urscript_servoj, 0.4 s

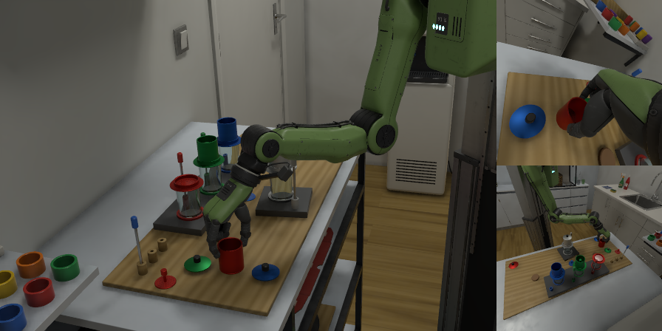R joints 14 -3 90 -68 -6, 564 -123 64, -1 0 -100, 100 10 -1, 31, tips 15 14 124, 15 77 125, 6 43 73, -10 40 65. Torso joints 845. Base. Camera 959 793 709, -40 -81 -42, -88 47 -6
servoj([0.2477, -0.0607, 1.5786, -1.1926, -0.1022])
rq_move(172)
set_thumb([0.015, 0.014, 0.124])
set_index([0.015, 0.077, 0.125])
set_middle([0.006, 0.043, 0.073])
set_ring([-0.010, 0.040, 0.065])
set_torso([0.845])
set_base([0.000, 0.000, 0.0000])

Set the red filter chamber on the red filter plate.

servoj([0.2635, -0.0195, 1.6769, -1.3031, -0.0368])
rq_move(214)
set_thumb([0.016, 0.022, 0.124])
set_index([0.015, 0.071, 0.124])
set_middle([0.007, 0.043, 0.069])
set_ring([-0.010, 0.040, 0.060])
set_base([0.000, 0.000, -0.0002])
